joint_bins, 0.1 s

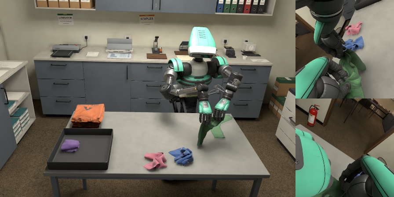R joints 79 29 -45 75 40 -86 42, 689 -198 183, 2 9 -100, 98 -22 0, 0, tips 16 48 121, 21 57 126, 4 54 124, -13 51 121, -28 52 109. L joints 99 -2 -74 41 88 -65 -16, 651 -108 183, 0 0 -100, -55 84 0, 0, tips 18 -44 121, 22 -60 125, 4 -57 125, -13 -54 122, -28 -56 109. Torso joints 216. Base. Camera 1927 -932 1012, -87 23 -44, 24 97 3

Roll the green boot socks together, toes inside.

128 128 128 128 128 128 128 1 128 128 128 128 128 128 128 128 128 128 128 128 128 128 128 128 128 128 128 128 128 128 0 128 128 128 128 128 128 128 128 128 128 128 128 128 128 128 128 128 128 128
